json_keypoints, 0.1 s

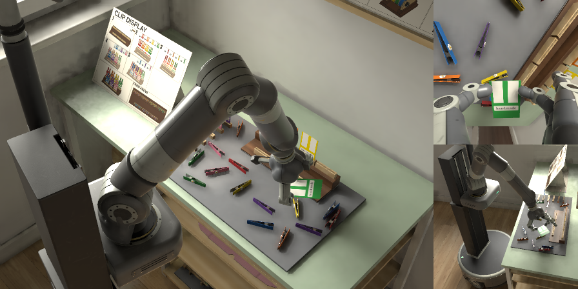R 569 -14 91, 31 4 -95, 74 62 27, 49, tips 0 -38 161, 30 100 174, 0 34 162, -30 94 176. Base. Camera -231 -852 1361, 38 61 -69, 84 -54 0
{"arm": {"points": [531.3, -19.5, 204.8, 543.3, -35.7, 81.6, 593.9, 6.9, 100.1], "thumb": [0.0, -37.9, 161.0], "index": [30.3, 100.4, 174.4], "middle": [0.0, 34.1, 162.5], "ring": [-30.3, 94.2, 175.9]}, "base": [0.0, 0.0, 0.000]}

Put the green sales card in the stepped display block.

{"arm": {"points": [531.3, -21.5, 210.0, 557.5, -26.7, 90.0, 600.4, -1.8, 110.2], "thumb": [0.0, -33.5, 160.0], "index": [30.3, 100.1, 174.5], "middle": [0.0, 26.7, 160.0], "ring": [-30.3, 94.3, 175.8]}, "base": [0.1, 0.0, 0.000]}
